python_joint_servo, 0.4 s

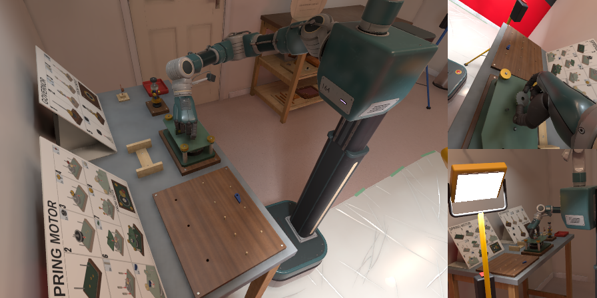R joints 45 57 -50 99 96 -71 -53, 487 -181 89, -1 -1 -100, 14 99 -1, 17, tips 17 24 107, 17 68 108, 6 45 63, -10 42 56, -22 42 51. Torso joints 769. Base. Camera 658 470 671, -30 -65 -70, -93 36 7
arm.servo_j([0.783, 0.991, -0.868, 1.731, 1.675, -1.233, -0.924])
arm.gripper.move(0.017)
arm.move_thumb(0.017, 0.024, 0.107)
arm.move_index(0.017, 0.068, 0.108)
arm.move_middle(0.006, 0.045, 0.063)
arm.move_ring(-0.010, 0.042, 0.056)
arm.move_little(-0.022, 0.042, 0.051)
torso.move(0.769)
base.move(0.000, 0.000, 0.000)

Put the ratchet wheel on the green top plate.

arm.servo_j([0.767, 0.986, -0.873, 1.722, 1.667, -1.217, -0.938])
arm.gripper.move(0.002)
arm.move_thumb(0.017, 0.029, 0.105)
arm.move_index(0.019, 0.060, 0.105)
arm.move_little(-0.022, 0.042, 0.050)
